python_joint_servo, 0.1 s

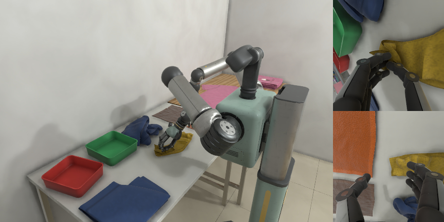R joints 128 47 -122 126 -73 17 64, 437 -240 97, 1 -1 -100, -17 98 -1, 84, tips 0 -52 145, 23 50 147, 0 50 146, -23 50 147. L joints 120 -17 -124 109 -77 7 -106, 466 40 35, 39 44 -81, -54 -60 -59, 0, tips 0 4 143, 23 -3 144, 0 -13 148, -23 -3 144. Torso joints 617. Base. Camera -183 941 764, 52 -75 -41, -82 -57 0
right.servo_j([2.228, 0.826, -2.135, 2.200, -1.276, 0.300, 1.120])
right.gripper.move(0.084)
right.move_thumb(0.000, -0.052, 0.145)
right.move_index(0.023, 0.050, 0.147)
right.move_middle(0.000, 0.050, 0.146)
right.move_ring(-0.023, 0.050, 0.147)
left.servo_j([2.102, -0.297, -2.170, 1.895, -1.343, 0.129, -1.853])
left.gripper.move(0.000)
left.move_thumb(0.000, 0.004, 0.143)
left.move_index(0.023, -0.003, 0.144)
left.move_middle(0.000, -0.013, 0.148)
left.move_ring(-0.023, -0.003, 0.144)
torso.move(0.617)
base.move(0.000, 0.000, 0.000)

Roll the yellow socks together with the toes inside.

right.gripper.move(0.085)
right.move_thumb(0.000, -0.052, 0.144)
left.servo_j([2.100, -0.301, -2.169, 1.894, -1.345, 0.129, -1.850])
left.gripper.move(0.030)
left.move_thumb(0.000, 0.036, 0.147)
left.move_index(0.023, -0.011, 0.146)
left.move_middle(0.000, -0.014, 0.145)
left.move_ring(-0.023, -0.010, 0.145)
